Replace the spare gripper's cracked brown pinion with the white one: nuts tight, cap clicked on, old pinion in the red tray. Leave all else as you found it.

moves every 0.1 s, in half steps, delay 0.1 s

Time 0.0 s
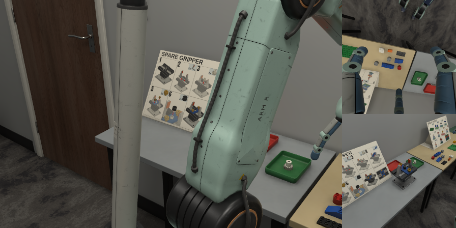C526 R593622443499600500445500583142t500418647i571541647m429541647e534518395

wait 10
B500501500
B500503500
B500507500
B500511500
B501514500
B501517500
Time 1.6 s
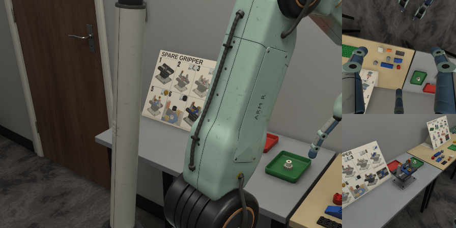C526 R592622445499600500445500583142t500418647i571541647m429541647e533518397

B501519500
B501522500
B501526500
B501528500
B501530500
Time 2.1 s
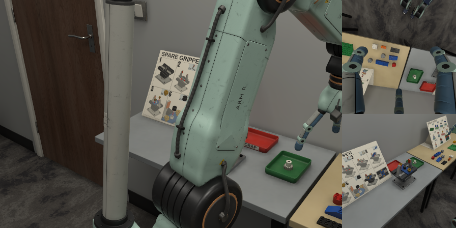C526 R587622453499600500445500583142t500418647i571541647m429541647e527518407

B501532500
B501534499
B501536499
B501537500
B501538500
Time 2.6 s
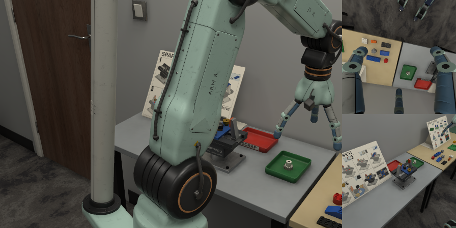C526 R577622470499600500445500583142t500418647i571541647m429541647e518518422

B501538500
B502539500
B502538500
B501539500
B501538500
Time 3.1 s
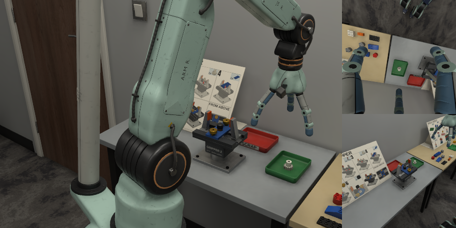C526 R567622486499600500445500583142t500418647i571541647m429541647e507518440

B501538500
B501536499
B501535499
B502533500
B502531500
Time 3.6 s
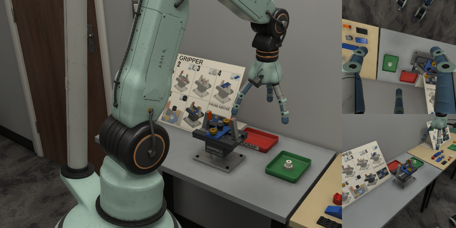C526 R555622505499600500445500584142t500418647i571541647m429541647e496518457

B501528500
B500527500
B500524500
B501521500
B501518500
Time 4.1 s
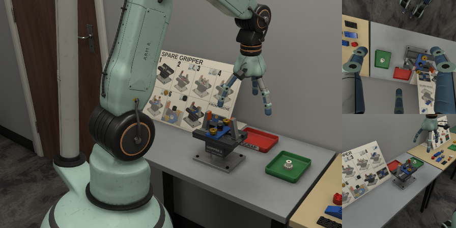C526 R547622518499600500445500584142t500418647i571541647m429541647e488518471

B501515500
B500512500
B500508500
B500505500
hold
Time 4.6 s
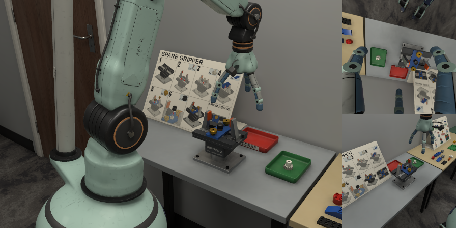C526 R543622525499600500445500584142t500418647i571541647m429541647e484518477

hold
hold
hold
hold
R499494503t500507500i494497500m506497500
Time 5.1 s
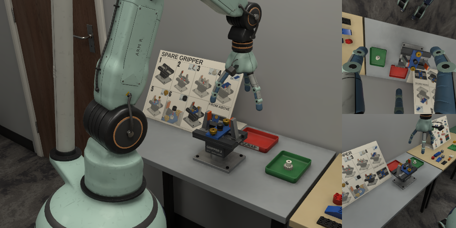C526 R543622525499600500445500584142t500418647i571541647m429541647e484518477

R498490505t500512500i490494500m510494500
R495492510t500511500i490494500m510494500
R493498517500502500500t500509499i491495499m509495499
R493504522500504500500t500506500i491495500m509495500
R491508524500504500500t500505500i490495500m510495500
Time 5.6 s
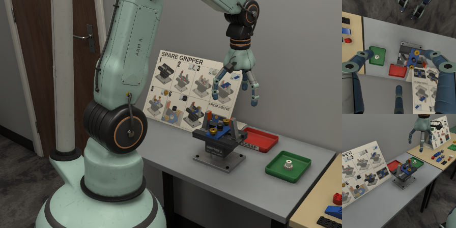C526 R542621528499600499446500584118t500432647i558533647m442533647e483518478

R490512527500506500500t500505500i490494500m510494500
R489516529502508499500t500507500i490494500m510494500
R487520530502508499500t500508500i490494500m510494500
R485522530500506500500t500508500i490494500m510494500
R488522532500508500500t500508500i490494500m510494500
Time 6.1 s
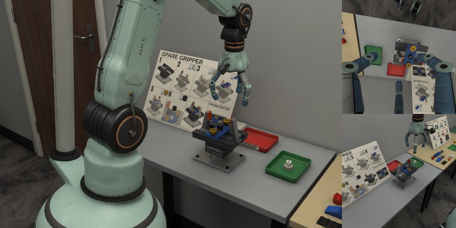C526 R539625535500600500451500587089t500442647i543525647m457525647e485519482

R488524532500508500500t500508500i490494500m510494500
R488526527500508500500t500509500i489494500m511494500
R488526527502508499500t500511500i489494500m511494500
R488528527503508501500t500512500i489494500m511494500
R489528525503506501500t500512500i489494500m511494500
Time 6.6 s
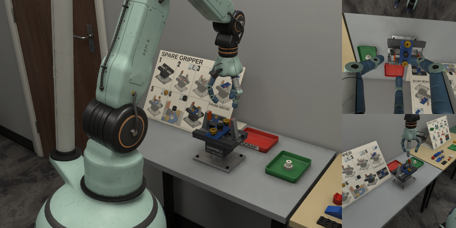C526 R535632543500600500458500591056t500457647i528516647m472516647e488522487

R493526522500506500500t500512500i495497500m505497500
R491522518500506500500t500513500i495497500m505497500
R493522515502504499500t500513500
R496520512502504499500t500504498i492495497m508495497
R496516508t500514494i479488489m521488489
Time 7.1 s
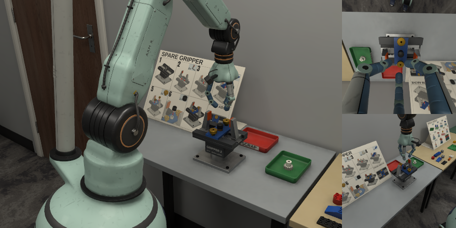C526 R533639549500600500463500593029t500476647i519511647m481511647e490525492

R498514505t500505498i494496497m506496497
R499512503t500513496i489493494m511493494
R499508503t500496504i511507506m489507506
R501504502i510506505m490506505
R500502500
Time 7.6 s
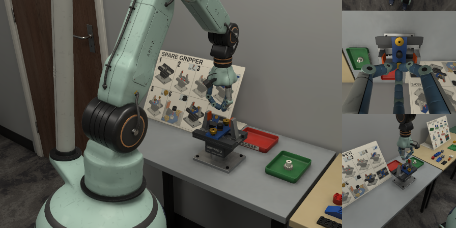C526 R533642550500600500464500593010t500484645i510506644m490506644e491526494

hold
Rt500499500
hold
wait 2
R497518497
R494536494
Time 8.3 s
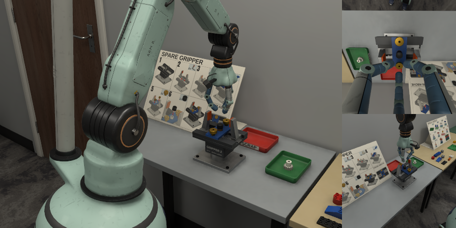C526 R533642550500600500464500593024t500479647i517510646m483510646e491526494

R494552496500502500500
R497562497
R497556499
R500540500
R500520500
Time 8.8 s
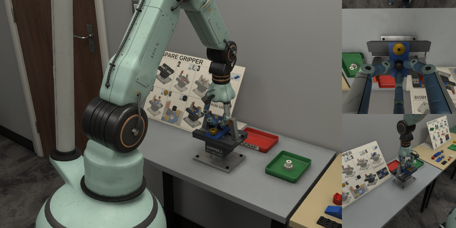C526 R531655549500600500464500593024t500479647i517510646m483510646e495530500

hold
Rm496502502
R500506500498500501500
Rm495503502
hold
Rt500505500i496498500m496502502
Rm497502502
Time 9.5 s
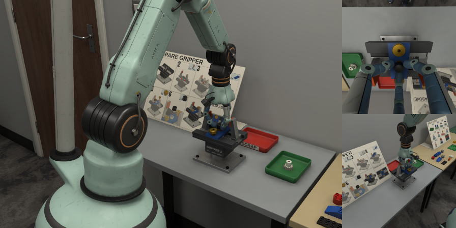C526 R531657549501600501464500593023t500479647i517510646m485509645e496531500

Rt500505500i496498500
Rt500501499i499499499m498501501
Rt500514493i483490490m514492493
Rt500526484i469482475m528483479
R500502500t500533477i461478464m536479468
R500492500
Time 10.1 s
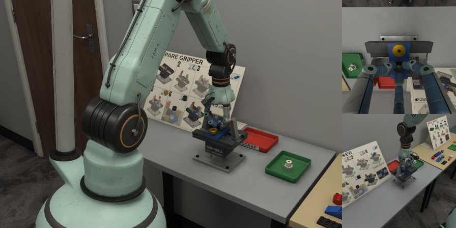C526 R531657549500600501464500593016t500484646i514508646m486508645e496531501

R500482500i463479466
R500472500t500527482i466480471m533482473
R498470501t500530479i464478466m536480468
R499466503500502500500t500526484i468480473m532483475
R495456504500508500500t500521488i473483480m527486481
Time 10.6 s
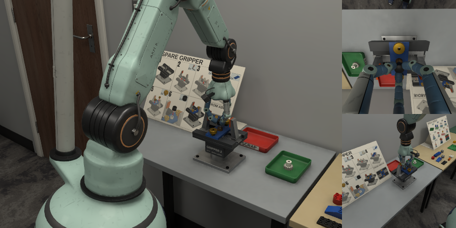C526 R531653549500600500464500593015t500486645i513508645m486508644e494529498

R479444512500524500500
R459438522500542500500i472484479
R434460535501558502500t500523486i470483477m528484479
R416490544501570502500t500526483i466481472m531482474
R414520546499574503500t500529480i464479467m534481470
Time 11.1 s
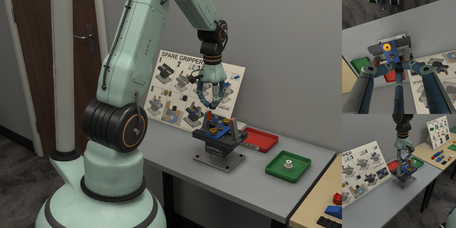C526 R525640552501600500487500599015t500485645i514508646m486508644e487524494

R418540545501576502500t500530479i463479465m536480468
R424556543501576502500
R428566537501576502500
R434578535503578501500
R441582531503576501500
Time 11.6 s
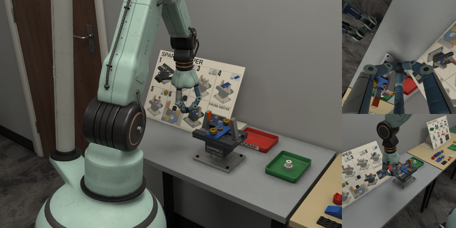C526 R503649564500600499554501584014t500486645i513508646m487508644e482528505

R450590526501576502500
R459594522503574501500
R470594517503564501500
R479590512503552501500
R489574506503532501500
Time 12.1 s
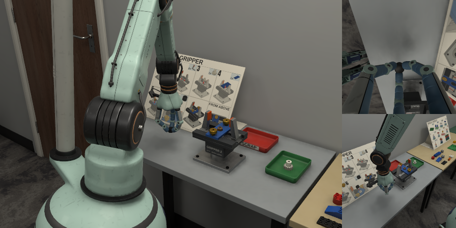C526 R489672571500600499596500529014t500486645i513508646m487508644e481541522

R496556501502514499500
R500538500
R500528500t500525484i467481472m531483475
R500514500500500500500t500520489i471484479m527486481
hold
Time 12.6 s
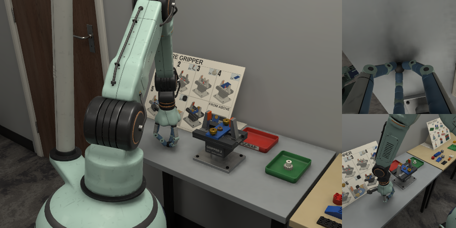C526 R486689573500600500600500509015t500486645i513508646m486508644e482550530

Rt500522487i469483476m529485478
Rt500526484i466481472m532483474
Rt500521488i472484479m527486481
Rt500507497i489494495m510495495
Rt500499500i501500500m499500500
Rt500497500i503502500m497501500
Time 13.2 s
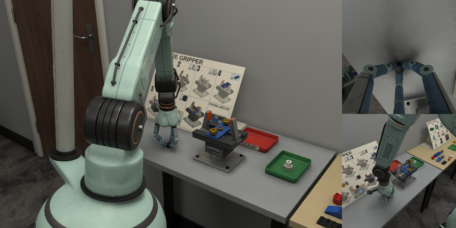C526 R486689573500600500600500509015t500485646i514508646m486508644e482550530

Rt500495500i504502500m496502500
R500502500t500493500i506503500m494503501
Rt500494501m494504502
Rm497502502
R500496500
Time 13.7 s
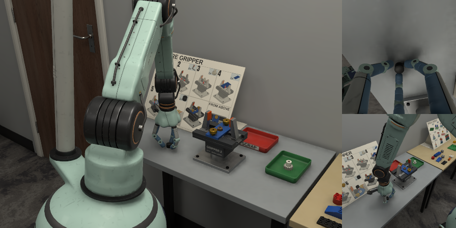C526 R486689573500600500600500509028t500478646i519511646m481511645e482551531

R500480500
R499460498500504500500
R504434494502518499500
R511418490502536499500
R520410485504560499500
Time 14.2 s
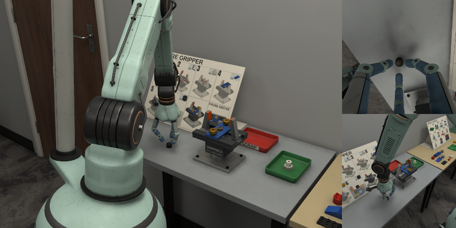C526 R487681572501600501600499503033t500476647i521512646m479513647e481544526

R528410476506578498500
R536412469506584500500
R544416462508584499500
R552424455508586499500
R557432451509586501500
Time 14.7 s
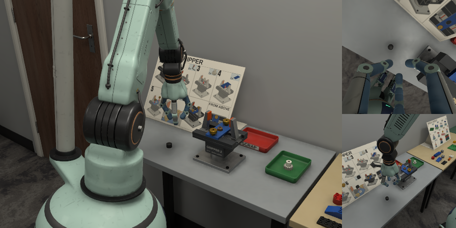C526 R495657565504600506579501439033t500476647i521512646m479513647e481528506

R564442446510586503500
R569452441510586503500
R572470438510586503500
R574488439510582505500
R568518445510572505500
